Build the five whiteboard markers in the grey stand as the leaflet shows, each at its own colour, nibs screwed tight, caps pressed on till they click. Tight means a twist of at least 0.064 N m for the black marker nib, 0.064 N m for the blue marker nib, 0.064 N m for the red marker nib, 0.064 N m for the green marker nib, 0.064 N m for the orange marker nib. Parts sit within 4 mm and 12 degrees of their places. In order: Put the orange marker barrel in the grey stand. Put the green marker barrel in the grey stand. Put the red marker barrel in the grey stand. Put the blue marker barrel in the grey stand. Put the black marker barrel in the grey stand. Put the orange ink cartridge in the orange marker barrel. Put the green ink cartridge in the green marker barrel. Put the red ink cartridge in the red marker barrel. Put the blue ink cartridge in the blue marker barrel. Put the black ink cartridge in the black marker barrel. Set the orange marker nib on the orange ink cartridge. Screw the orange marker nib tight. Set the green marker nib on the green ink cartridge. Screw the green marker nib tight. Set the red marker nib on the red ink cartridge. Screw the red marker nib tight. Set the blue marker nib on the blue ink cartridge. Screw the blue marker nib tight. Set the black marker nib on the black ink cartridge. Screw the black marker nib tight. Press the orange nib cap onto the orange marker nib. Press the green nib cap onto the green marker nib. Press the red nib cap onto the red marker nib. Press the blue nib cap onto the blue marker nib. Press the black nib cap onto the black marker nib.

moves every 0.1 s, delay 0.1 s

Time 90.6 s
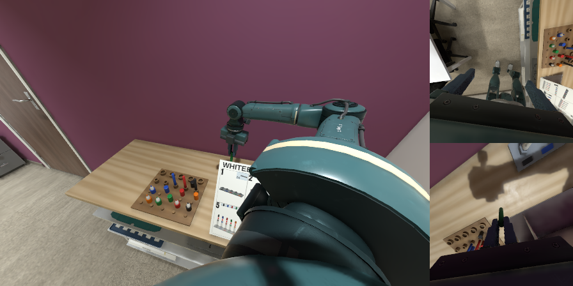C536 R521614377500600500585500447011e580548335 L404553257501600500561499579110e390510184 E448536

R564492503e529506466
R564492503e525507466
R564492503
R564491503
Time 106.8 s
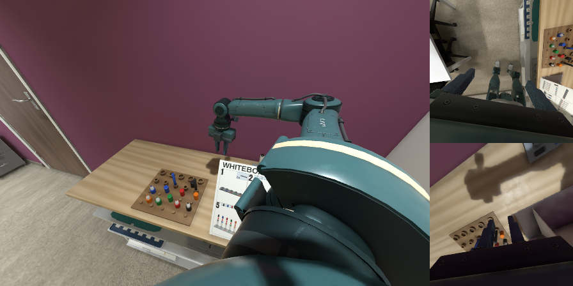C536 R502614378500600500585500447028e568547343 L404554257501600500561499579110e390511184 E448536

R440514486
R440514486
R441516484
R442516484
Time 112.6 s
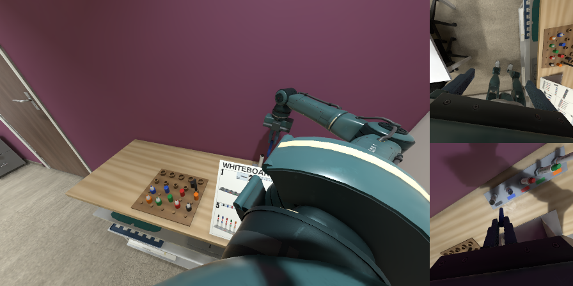C536 R568605388500600500585500447011e594555318 L404554257501600500561499579110e390511184 E448536

R517511504
R505508502
R501503501
R499501500
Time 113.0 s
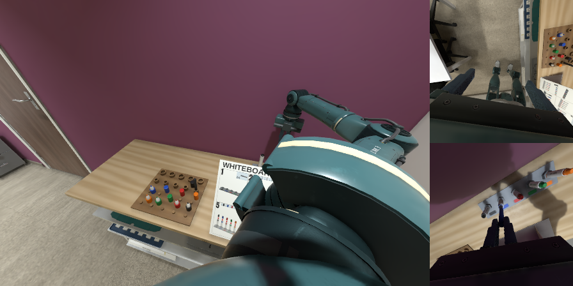C536 R579607390500600500585500447011e595556317 L404554257501600500561499579110e390511184 E448536

hold
hold
hold
R501504502
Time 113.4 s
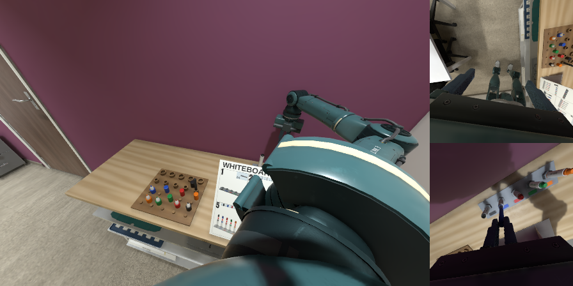C536 R579608390500600500585500447011e595556317 L404554257501600500561499579110e390511184 E448536

R501508503
R500512503
R500516501
R501524500
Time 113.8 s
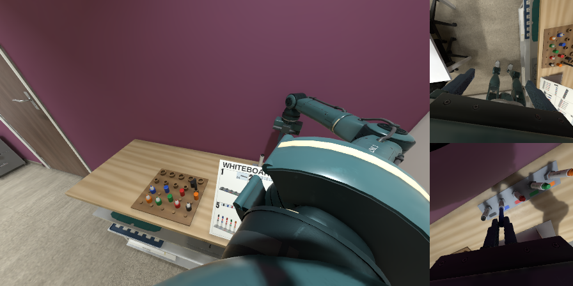C536 R579612391500600500585500447011e594556318 L404554257501600500561499579110e390511184 E448536

R501532500
R500535500
R500532500e497506503
R500524500
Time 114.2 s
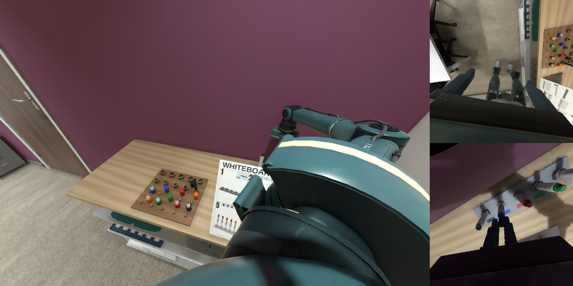C536 R579626391500600499585499447011e593556319 L404554257501600500561499579110e390511184 E448536

R501514500
R501506500
R500502500
hold
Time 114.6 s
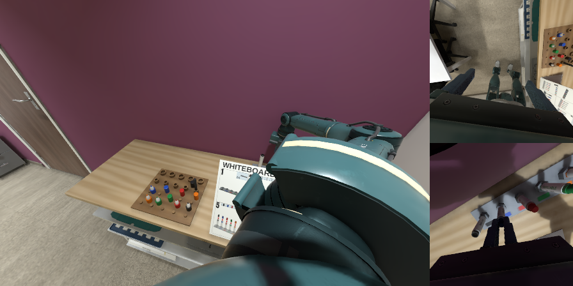C536 R579631391500600500585500447011e593558320 L404554257501600500561499579110e390511184 E448536

hold
R500501500500500500517
hold
hold
hold
